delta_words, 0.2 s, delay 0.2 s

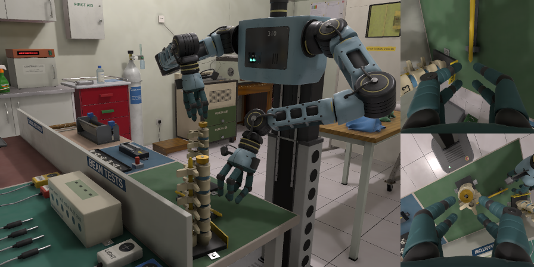R -10 216 1033, 15 99 2, 27 -3 -96, 39, tips 19 -28 131, 19 27 131, -19 27 131, -19 -27 131. L 83 406 831, -38 87 -33, 64 50 58, 19, tips 19 18 131, 19 -17 131, -19 -17 131, -19 17 131. Base. Camera 484, 0 26 96, 100 0 0

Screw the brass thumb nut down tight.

R right 12 down 2 near 12 tipnear 5 ccw 57 tipleft 5 open 1t500500500i500500500m500500500r500500500 L down 6 open 1i500500500m500500500r500500500 B500500500
